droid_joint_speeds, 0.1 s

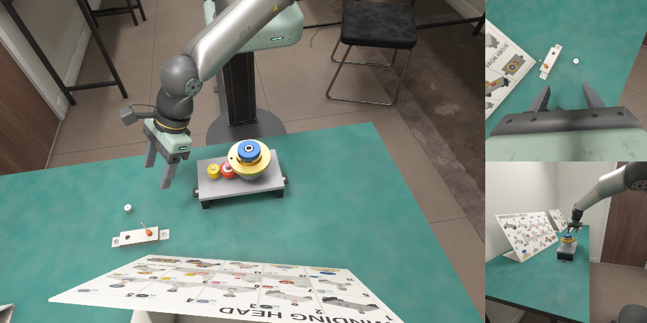R joints -24 69 -70 91 -113 -40 2, 643 -260 113, 25 -44 -86, -87 -50 0, 64. Torso joints 496. Base. Camera 1053 -98 643, -61 4 -80, 14 99 -6

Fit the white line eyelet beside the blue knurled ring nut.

[0.74, -0.73, 1.16, 0.25, 0.64, 1.10, -2.11, 0.42, -0.001, 0.000, 0.000, 0.00]
